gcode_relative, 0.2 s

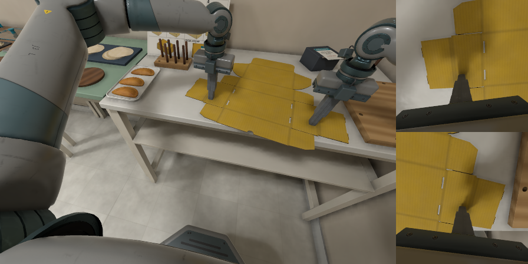R 586 -289 15, 0 0 -100, -15 -99 0, 0. L 645 82 15, 1 0 -100, -15 -99 0, 0. Base. Camera 127 17 409, 62 15 -77, 23 -97 0

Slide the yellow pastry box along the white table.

T1 G91 G1 X15.3 Y2.6 Z-0.1 A0.1 B0.0 C5.9 S0.0
T2 G91 G1 X-21.9 Y3.7 Z0.0 A0.3 B0.2 C5.6 S0.0
